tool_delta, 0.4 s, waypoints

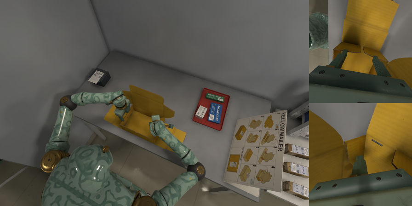R -30 978 440, -8 81 57, 13 58 -80, 0. L -229 942 476, 1 100 1, 41 -1 91, 76. Base. Camera 1029, -3 86 51, 100 4 0

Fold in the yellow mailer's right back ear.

R497516470488504473501 L501503514501500500501
